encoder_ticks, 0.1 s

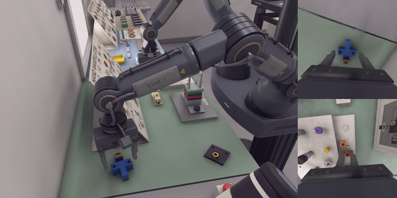R joints -18 36 -21 104 -11 43 99, 462 -203 804, 0 0 -100, 100 1 0, 15. L joints 9 54 1 53 -22 72 -78, 629 319 829, 0 0 -100, 97 23 0, 76. Torso joints 430. Base. Camera 587 753 1323, -10 -82 -56, -99 14 -4
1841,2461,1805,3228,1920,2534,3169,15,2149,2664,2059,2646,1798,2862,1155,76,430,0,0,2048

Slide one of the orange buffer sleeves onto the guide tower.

1836,2450,1803,3226,1919,2547,3170,0,2149,2664,2059,2646,1798,2861,1155,76,430,0,0,2048
